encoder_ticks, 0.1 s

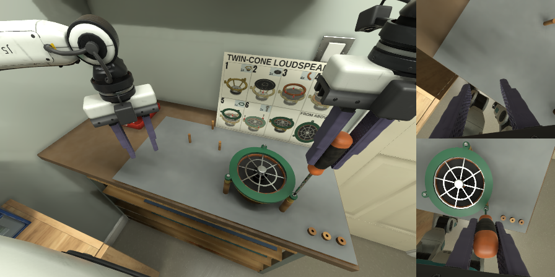R joints 137 35 -112 109 -53 85 64, 377 -137 246, 0 0 -100, 2 -100 0, 29. L joints 122 61 -112 120 -74 88 -83, 380 266 150, 0 0 -100, 66 -75 0, 49. Torso joints 386. Base. Head 15 45. Camera 148 21 477, 68 18 -71, 26 -97 0
3601,2442,769,3289,1450,3019,2774,29,3436,2743,776,3413,1208,3052,1102,49,386,0,0,2048,2219,2560

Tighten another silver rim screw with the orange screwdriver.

3647,2425,711,3291,1481,2983,3083,19,3437,2743,776,3412,1209,3053,1101,49,385,0,0,2048,2219,2560
